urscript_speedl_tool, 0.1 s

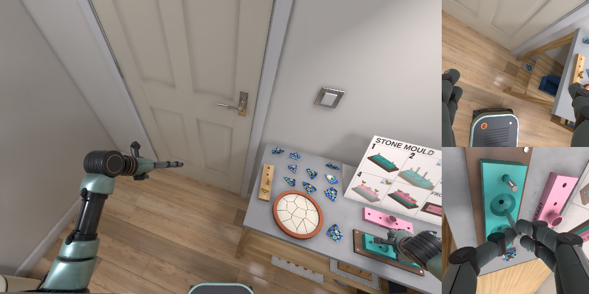R 608 756 167, 41 87 26, 14 -34 93, 2, tips 0 -8 145, 12 9 145, -12 13 147. L -217 620 388, 35 83 44, 92 -39 1, 126, tips 0 75 145, 12 -74 147, -12 -74 147. Base. Camera 856, 0 78 62, 100 0 0

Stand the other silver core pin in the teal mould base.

speedl(in_tool([0.022, -0.017, 0.038, 0.02, 0.04, 0.01]), a=5) # right
rq_move(255) # right
set_thumb([0.000, 0.000, 0.000]) # right
set_index([0.000, 0.000, 0.000]) # right
set_middle([0.000, 0.000, 0.000]) # right
speedl(in_tool([0.000, 0.000, 0.000, 0.00, 0.00, 0.00]), a=5) # left
rq_move(0) # left
set_thumb([0.000, 0.000, 0.000]) # left
set_index([0.000, 0.000, 0.000]) # left
set_middle([0.000, 0.000, 0.000]) # left
set_base([0.000, 0.000, 0.00])
